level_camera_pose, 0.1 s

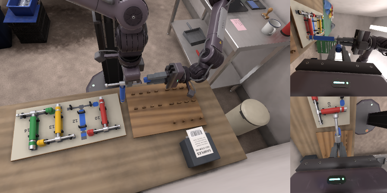R -4 504 334, 1 100 1, -23 -1 97, 7. L 74 506 354, -97 0 -23, 1 -100 0, 20. Base. Camera 1522, 10 87 48, 99 -11 0
R499626334501600501477499597007 L519627339403500477501400500020 B500500500

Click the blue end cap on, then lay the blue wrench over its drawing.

R499626334500600501477499597000 L517627338403499477501400500000
